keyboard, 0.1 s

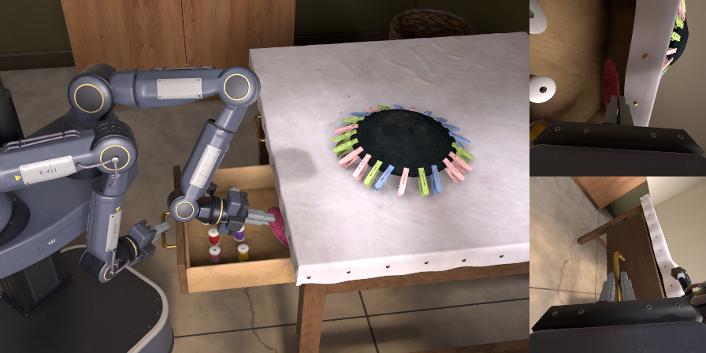R -251 1209 1111, 54 30 78, 42 -91 6, 10. L 23 1145 1088, 93 34 12, 34 -94 4, 3. Camera 1247, 1 68 74, 100 -1 0

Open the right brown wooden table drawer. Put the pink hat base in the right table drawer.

R> x9 L> z40
